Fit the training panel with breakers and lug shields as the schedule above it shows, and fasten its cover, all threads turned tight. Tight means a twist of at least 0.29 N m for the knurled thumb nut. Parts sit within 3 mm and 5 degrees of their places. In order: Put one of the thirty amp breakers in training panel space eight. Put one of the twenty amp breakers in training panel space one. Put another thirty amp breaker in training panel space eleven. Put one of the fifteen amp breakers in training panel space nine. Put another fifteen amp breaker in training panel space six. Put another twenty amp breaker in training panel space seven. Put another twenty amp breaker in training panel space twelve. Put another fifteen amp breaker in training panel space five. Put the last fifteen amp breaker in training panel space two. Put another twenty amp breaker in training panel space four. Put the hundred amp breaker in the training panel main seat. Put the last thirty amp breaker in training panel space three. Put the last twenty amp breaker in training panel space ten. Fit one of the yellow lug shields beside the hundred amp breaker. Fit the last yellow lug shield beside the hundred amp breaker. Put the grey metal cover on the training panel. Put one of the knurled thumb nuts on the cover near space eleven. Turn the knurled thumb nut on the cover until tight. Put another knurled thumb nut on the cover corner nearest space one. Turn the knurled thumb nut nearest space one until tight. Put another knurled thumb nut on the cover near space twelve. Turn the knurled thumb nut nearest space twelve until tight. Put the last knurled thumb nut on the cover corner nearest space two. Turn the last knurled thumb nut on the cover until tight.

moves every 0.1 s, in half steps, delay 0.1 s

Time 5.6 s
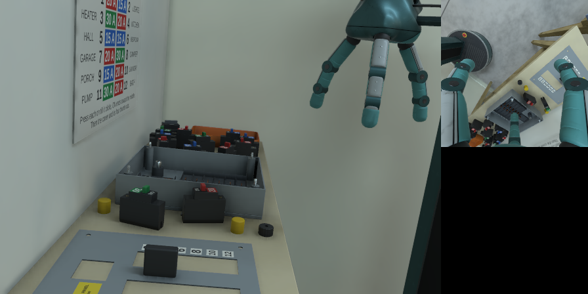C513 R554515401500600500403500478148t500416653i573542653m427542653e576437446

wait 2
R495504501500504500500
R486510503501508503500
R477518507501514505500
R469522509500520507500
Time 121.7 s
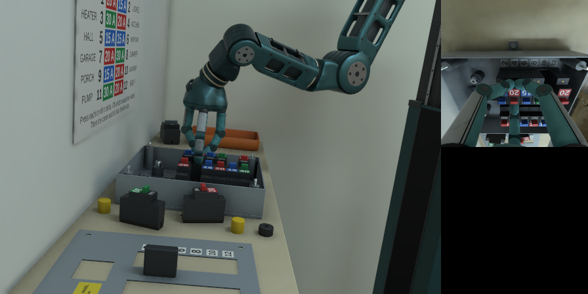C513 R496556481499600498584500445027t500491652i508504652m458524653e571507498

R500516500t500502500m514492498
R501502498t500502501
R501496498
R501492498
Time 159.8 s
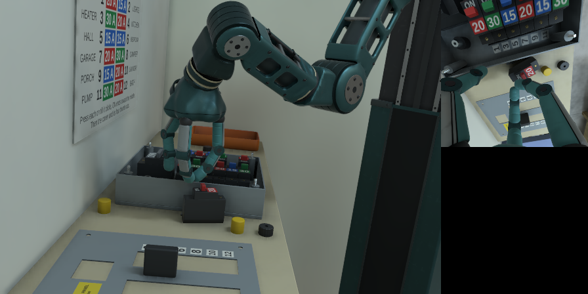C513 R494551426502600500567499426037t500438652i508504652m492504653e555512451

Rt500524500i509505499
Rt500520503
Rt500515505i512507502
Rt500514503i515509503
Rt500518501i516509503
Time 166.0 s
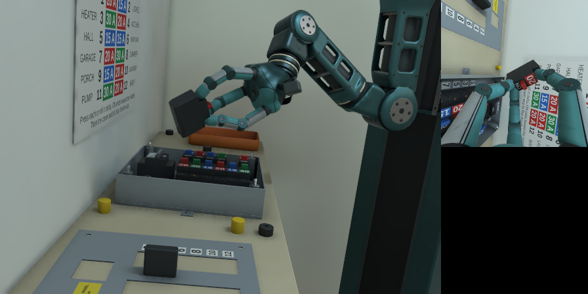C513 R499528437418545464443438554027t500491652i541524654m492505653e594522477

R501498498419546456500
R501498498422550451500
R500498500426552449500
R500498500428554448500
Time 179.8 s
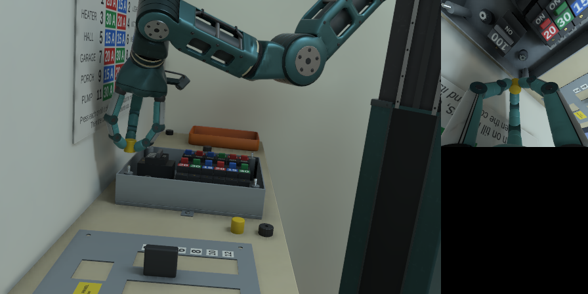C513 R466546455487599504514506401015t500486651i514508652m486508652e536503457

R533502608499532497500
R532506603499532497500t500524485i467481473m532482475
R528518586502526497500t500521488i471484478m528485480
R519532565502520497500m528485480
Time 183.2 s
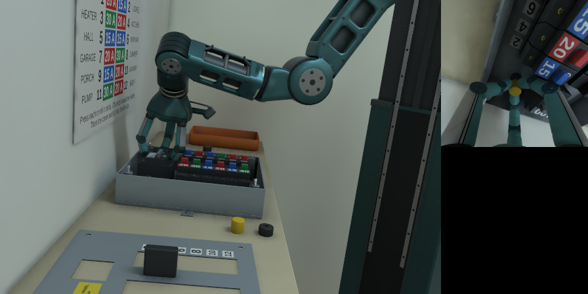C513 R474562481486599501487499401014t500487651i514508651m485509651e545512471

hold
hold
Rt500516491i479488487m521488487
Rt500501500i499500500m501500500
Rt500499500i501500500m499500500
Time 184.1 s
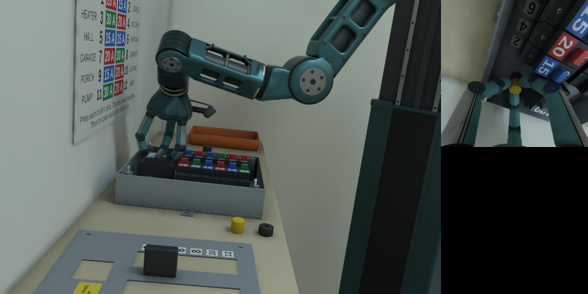C513 R474562481485599501487499401021t500483651i517510652m483510652e545512471

Rt500494501i505503501
Rt500495501
Rm499501501
hold
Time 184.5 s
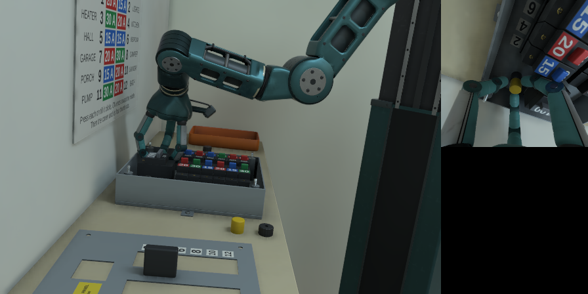C513 R474562481485599501487499401031t500477652i520512652m479512652e545512471

Rt500499501
hold
Ri502501501
hold
R503486499
R503460499
R507440488501496505500
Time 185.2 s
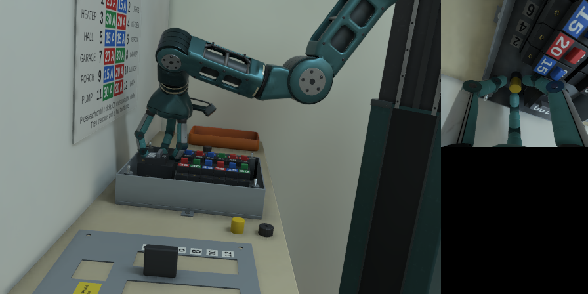C513 R474558481486599501487499401033t500476653i522513653m479512653e545512471

R520432470502488508500i499500500
R537444445502480508500
R551468421503474511500
R561486409503470511500
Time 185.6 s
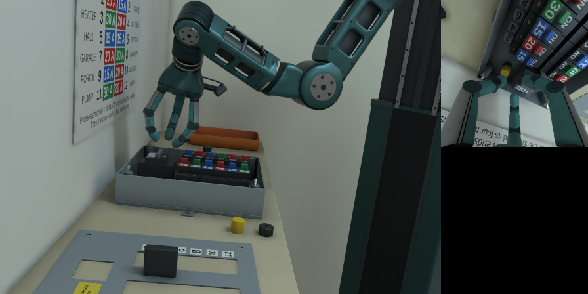C513 R481546470479598500500500400032t500476653i521512653m479512653e553515468

R563492405502468513500
R562492407500468512500
R562494407498466511500
R561494406498466508500
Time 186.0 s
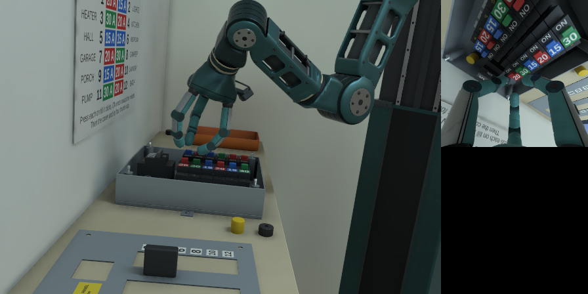C513 R495545450470595495524502403032t500476653i521512653m479512653e567520465

R561496406496466507500
R561496406495468504500
R562498407496468500500
R554508418500468493500
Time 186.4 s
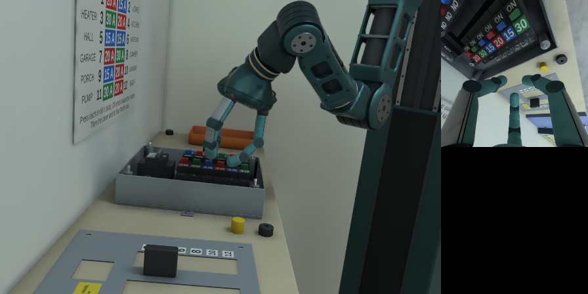C513 R508544429469594485547502412032t500476653i521512653m479512653e575521464

R538528436507470484500
R520546458514476476500
R507558481519482472500
R499560495520486475500
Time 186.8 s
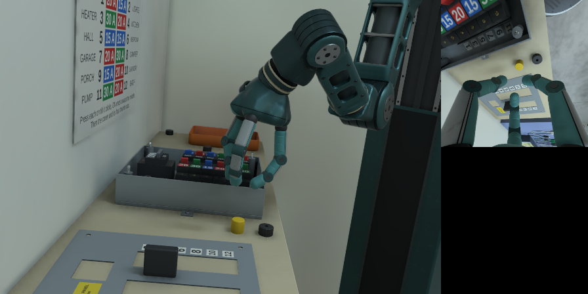C513 R515553420487599491563501422032t500476653i521512653m479512653e572519459

R496552500518488478500
R498538499512492484500
R500520500505496491500
R500508500
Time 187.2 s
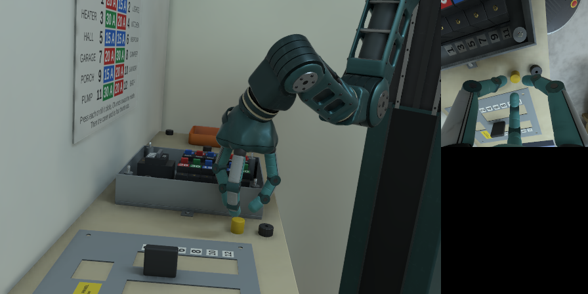C513 R515561420500600500568500426032t500476653i521512653m479512653e569518455

hold
R500500500500500500500
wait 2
R502514501
R501528503
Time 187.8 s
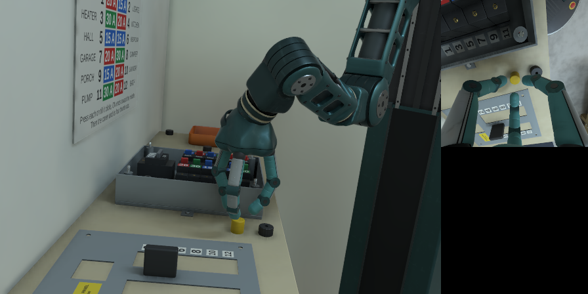C513 R514562420500600500568500426032t500476653i521512653m479512653e569518456

R501532503
R500528500
R500518500
hold
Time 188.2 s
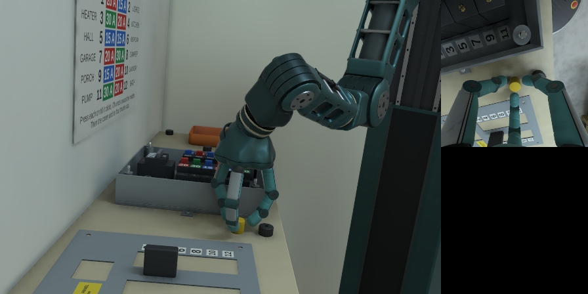C513 R515568420500600500568500426032t500476653i521512653m479512653e569518456

hold
hold
Rt500506500i495497500m505497500
Rt500511500m509495500
Rt500506500i494497500m505497500
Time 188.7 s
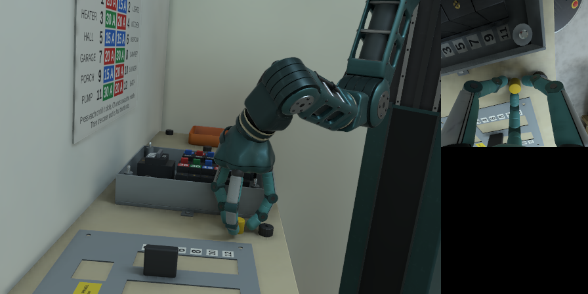C513 R515568420500600500568500426024t500481653i518511653m483510653e570518456

Rt500505500i494497500m505497500
Rt500507497i491495496m508495496
Rt500519490i478487485m523487485
Rt500521487i474485481m527485481
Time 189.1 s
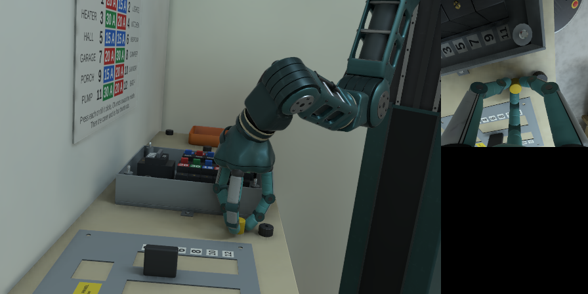C513 R515568420500600500568500426016t500485652i515509653m486508653e570518456

Rt500518489i477487484m523486484
R500488500499500502500t500518490i476486484m525486483
R500464500497500505500t500520488i473485481m527484480
R502438501492500509500t500521488i472484480m528484479
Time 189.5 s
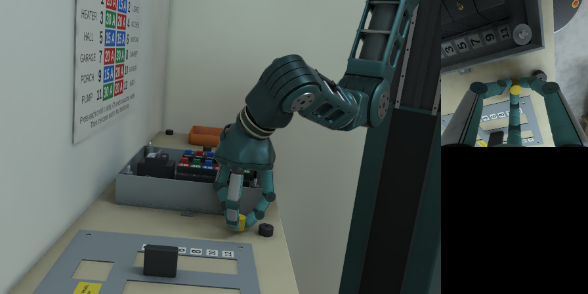C513 R515565420498600499568500426015t500486651i515509652m486508652e570519457

R502414501489500514500
R495408509488498516500t500523486i470483477m530483477
R479416520493494512500t500526484i467481473m533481473
R456442534501492505500t500528481i464480469m536479469
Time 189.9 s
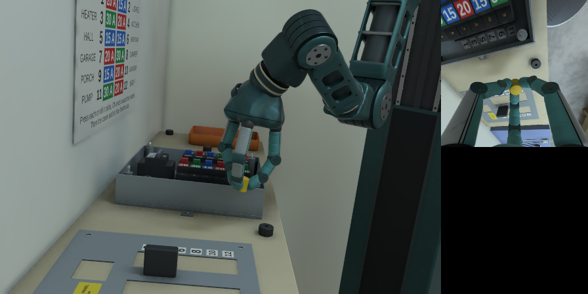C513 R513546422488599491569502428015t500487651i515509652m486508652e571519458

R432480548508492498500t500527482i465480470m535480470
R419506559511492490500t500524485i468482475m532481474
R414512563510492487500t500522487i470483478m530483477
R416510564509492489500t500525485i467481474m533481473
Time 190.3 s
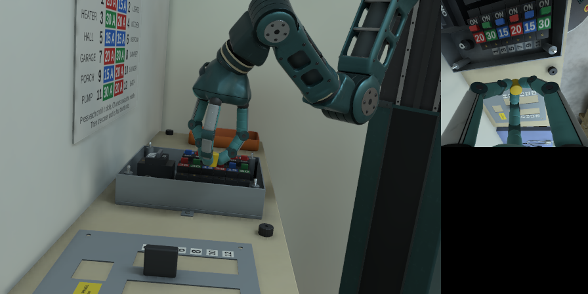C513 R497545434494600497574502432014t500487651i515509652m486508652e561517458

R417508562506490490500t500528482i464480470m536479469
R418506563504490493500t500529480i463479467m537478466
R418506563502492497500i463479467
R432514552502494501500t500529481
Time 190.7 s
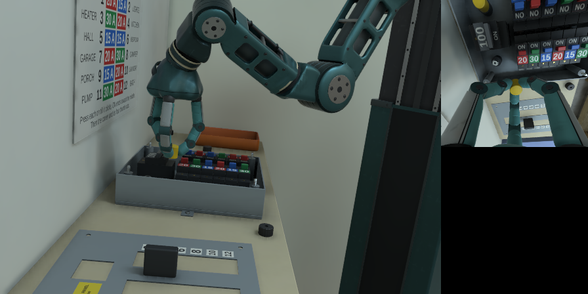C513 R479547447501600500578499438014t500487651i515509652m486508652e549512460

R455530533502496501500
R478542517
R492540505
R500528500t500526483i464481470m535480470
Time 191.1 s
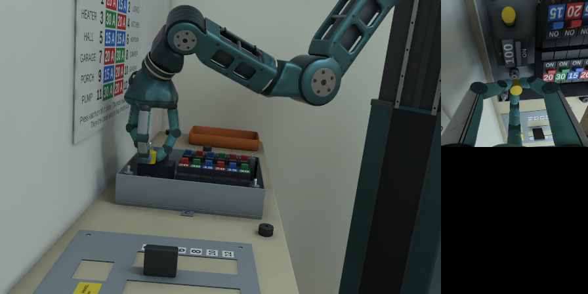C513 R472554452501600501579500439014t500487651i515509652m486508652e546511462

R501514498499500502500t500521488i470484478m530483478
R500506500t500520489i471485480m529484480
Ri471485480m529484479
Ri471485479m529484479
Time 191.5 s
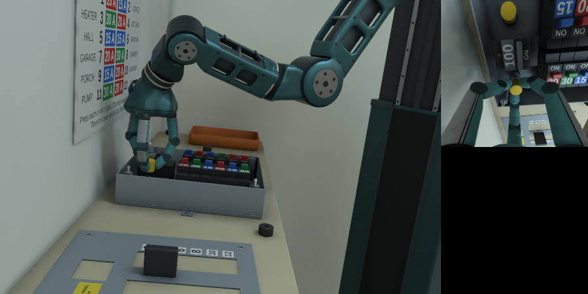C513 R472556452500600500579500439015t500486651i515509652m486508652e547512463

Ri471485479m529484479
Ri471485479m529484479
R500504500498498499500i471485480m529484479
R499508502493498496500i471485480m529484479
R498514503491500495500i471485479m529484479
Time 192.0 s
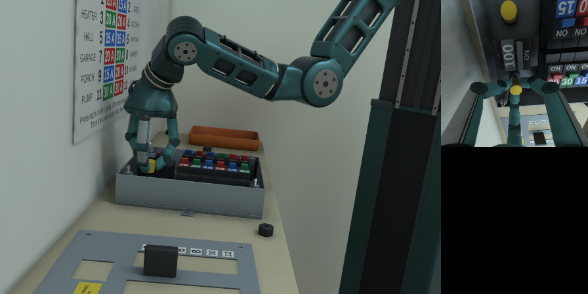C513 R472557452501600498580498440015t500486651i515509652m486508652e547512463

R496518502i471485479m529484479
R499522502498500499500i471485479m529484479
R500522500i471485479
R500522500i471485479
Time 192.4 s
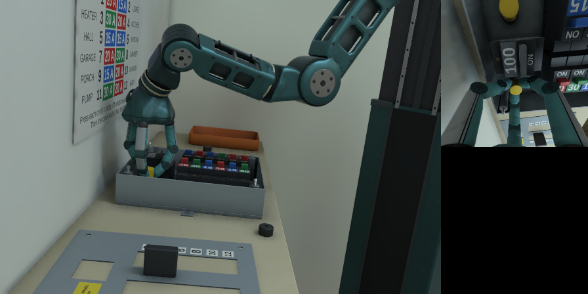C513 R472561453503600495580495440015t500486651i515509652m486508652e547512464

R500522500i471485479
R502526501t500522488i469484478m531483477
R502536501t500524485i466483474m534481473
R502538501t500528481i464479470m536479469
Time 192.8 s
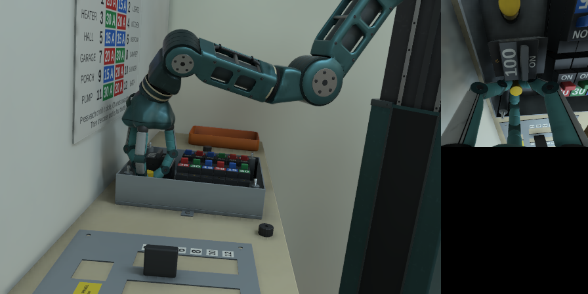C513 R471563453501600495580496440014t500488651i515509651m486508652e547511464

R503534499t500529480i463479468m537478467
Rt500528481i463479469
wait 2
R503518499
R503504499
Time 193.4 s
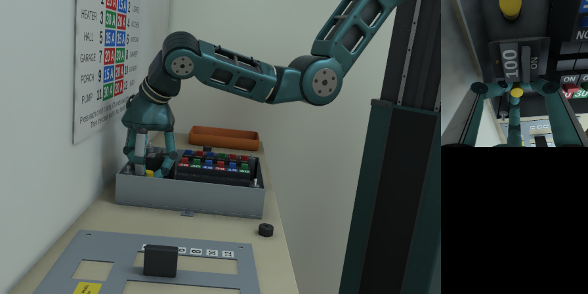C513 R471563453502600495580496440014t500488650i515509651m486508652e546511464

R503498499
R503496499
R503494499
Rt500524485i467481475m533481474
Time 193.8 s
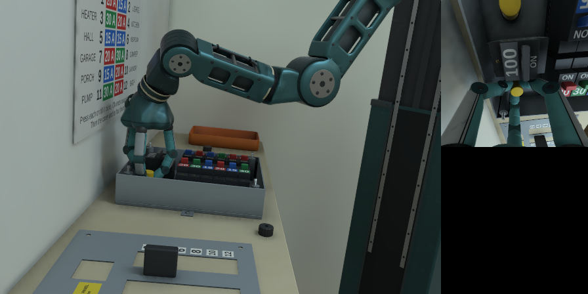C513 R472562453503600496580495440014t500488650i515509651m486508652e547512464

hold
Rt500525483i466480472m535480471
Rt500527482i464479470m536479469
R502502501
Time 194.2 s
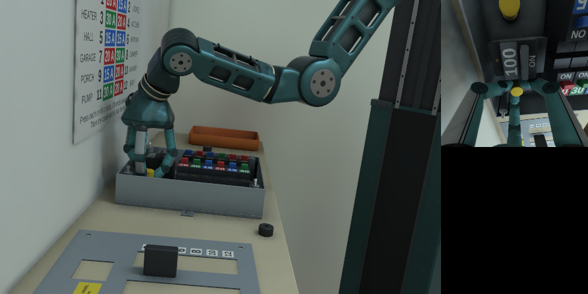C513 R472562453503600496580495440014t500488650i515509651m486508652e547512464

R502506501
Rt500522486i468482476m532482475
Rt500524484i467481474m533481473
Rt500527482i464479470m536479469
hold
Rt500522486i470483478m530483477
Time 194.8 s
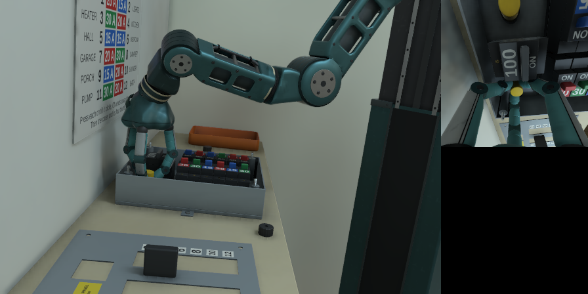C513 R472563453503600495580495440015t500487651i516509652m485509652e547512464

Rt500508496i489493494m511493494
Rt500499500i500500501m500500501
Rt500499500i501501500m499500500
Rt500499500i501501500m499501500
Rt500498499i502501499m499501499
Rt500494500i504502500m496502499
Rt500492500i505503500m496503499
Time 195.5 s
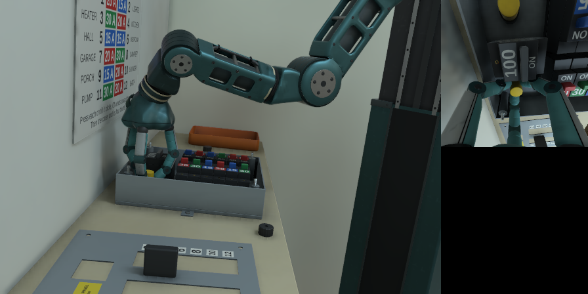C513 R472563453503600496580495440022t500483651i518511652m483510652e547512464

Rt500493501i503502500m496502500
Rt500496501i500500501
R498496499m500500501
R501486498503500502500t500499501
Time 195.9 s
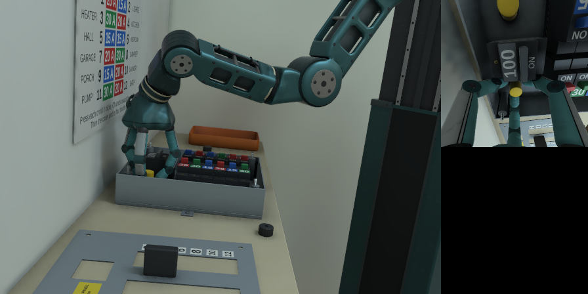C513 R472563453503600496580495440031t500477652i521512653m479512652e547512464

R502474497505500503500
R504470498507500504500
R504472498505500503500
R503484499503500502500
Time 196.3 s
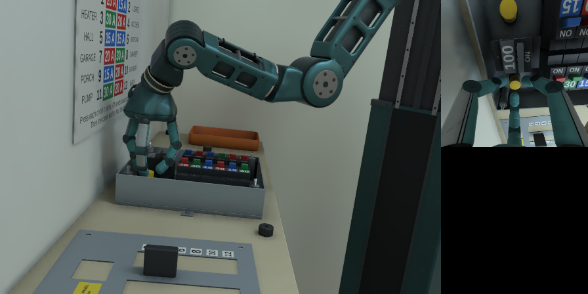C513 R472557452500600500580500439031t500476652i520512653m480512653e548512463

hold
hold
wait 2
Rt500505500i495497500m505497500
hold
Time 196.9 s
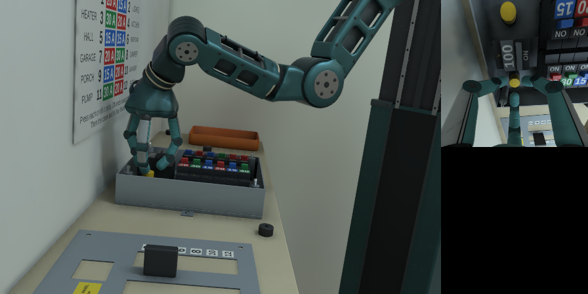C513 R472556452500600500580500440030t500476652i520512653m480512653e548512463

Rt500505500i495497500m505497500
Rt500505500i495497500m505497500
Rt500505500i495497500m505497500
Rt500505500i495497500m505497500
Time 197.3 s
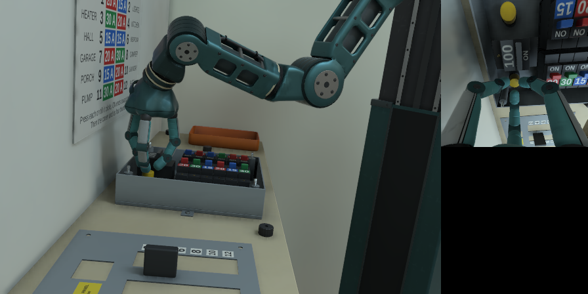C513 R472556452500600500580500440016t500483652i514508653m486508653e548512463

Rt500505500i494497499m505497499
Rt500505500i494497499m505497499
Rt500505500i495497500m505497500
Rt500505500i496497500m504498500
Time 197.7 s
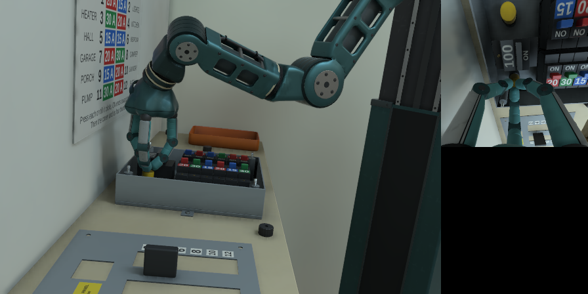C513 R472556452500600500580500440003t500490653i508504653m492505652e548512463

Rt500505500m504498500
Rt500505497i493496496m507496496
Rt500505497m507496496
Rt500505497i492496496m507496496
Rt500505498
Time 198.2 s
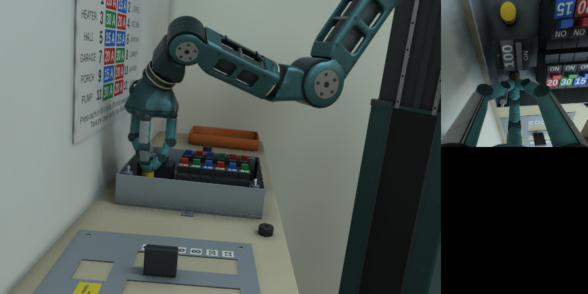C513 R472556452500600500580500440000t500492653i506504654m493504653e548512463

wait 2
R500508500i493496496
R500516500
R500522500m506497497
R500530500i494496497
R500536500
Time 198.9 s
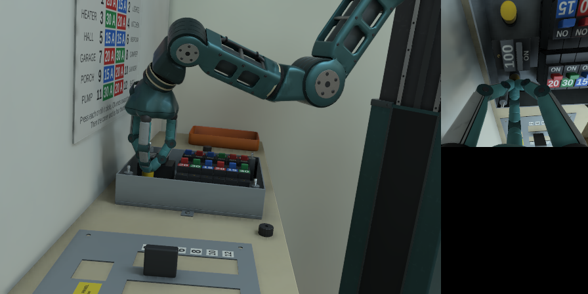C513 R472557452499600500580501440000t500492653i506504653m493504653e547512463

R500542500t500510495i487493493m512493493
R500544500t500522486i473484479m527485479
R500538500t500532477i462478463m537478463
R501518498t500532475i461478461m538478461
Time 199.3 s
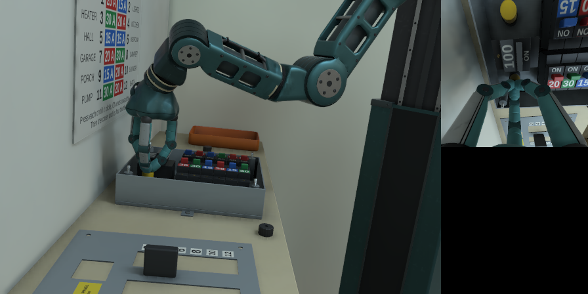C513 R472557452498600500580502440000t500493652i505503652m494503652e547512463

R501496498t500532476m538478462
R501486498
R503480499
R504484500
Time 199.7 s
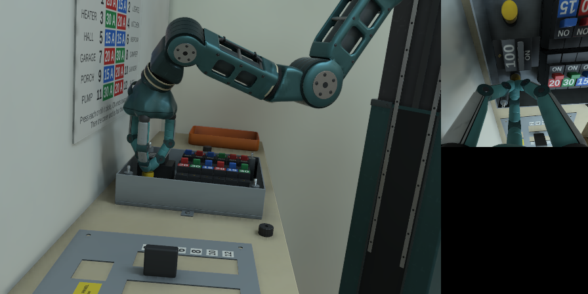C513 R472556452500600500580500440000t500494652i505503652m495503652e547512463

hold
hold
hold
hold
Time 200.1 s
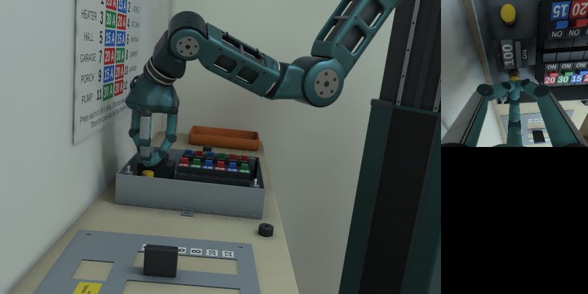C513 R472554452500600500580500440000t500494652i505503652m495503652e547512462

Rt500529479i464479465m535480465
Rt500524482i468482470m531482470
Rt500508491i486492486m514492486
Rt500488499i509505498m491505498
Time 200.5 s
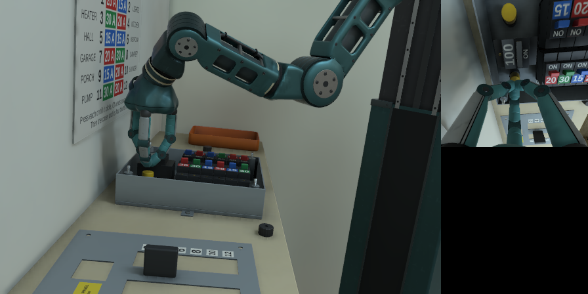C513 R472554452500600500580500440000t500494652i505503652m495503652e547512462

Rt500481501i517510501m483510501
Ri517510503
Ri511507503
Rt500498501m496502501
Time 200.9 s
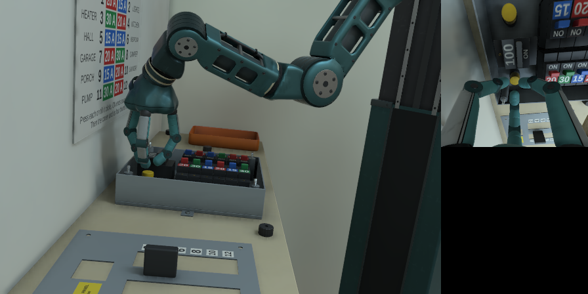C513 R472554452500600500580500440031t500476652i520512652m480511652e547512462

Ri501500500
Rt500501500
Ri499500500m501500500
Rt500501500
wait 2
R500514500t500501500i499499500m501499500
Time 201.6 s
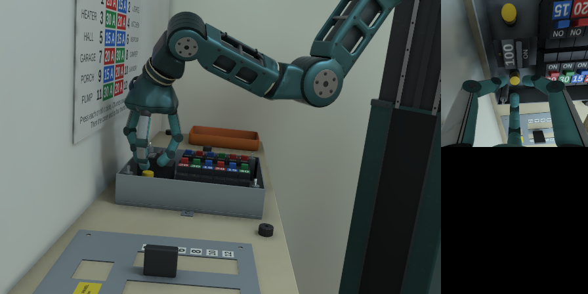C513 R472554452500600500580500440033t500476652i521512653m479512652e547512462

R500528500
R502534501
R500530500
R500518500
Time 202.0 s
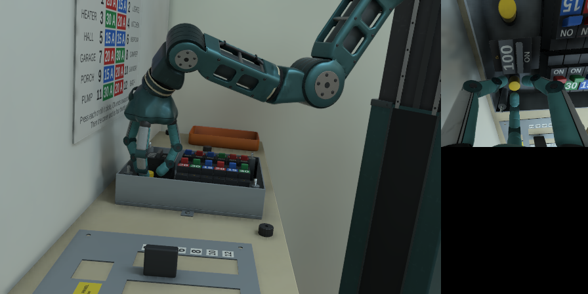C513 R472561452500600500580500440030t500477652i520512653m480512652e548512463

hold
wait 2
Rt500505500i495497500m505497500
Rm509495500
Rt500505500i495497500m504498500
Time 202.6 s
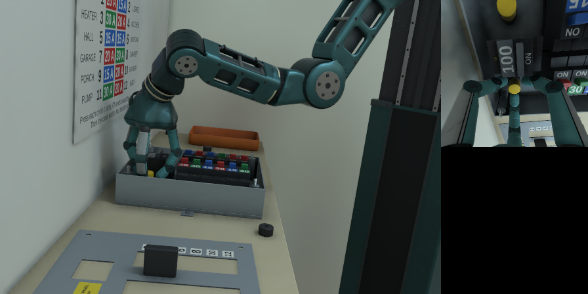C513 R472561452500600500580500440026t500479652i518511653m482510653e548512463

Rt500505500i495497500m505497500
Rt500501500i499499499m502499499
Rt500512494i484491491m518490490
Rt500522487i473484480m529483479
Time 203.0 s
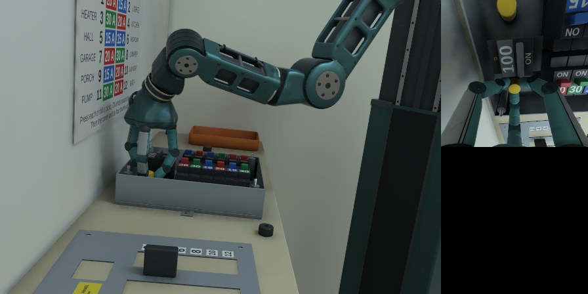C513 R472561452500600500580500440018t500483653i515509652m485508653e548512463

Rt500523486i472484479m530483478
Rt500522487
Ri473485481
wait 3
R500496500
R500494500
hold
Rt500523486i471484479m531482476
Rt500525484i468482475m534480472
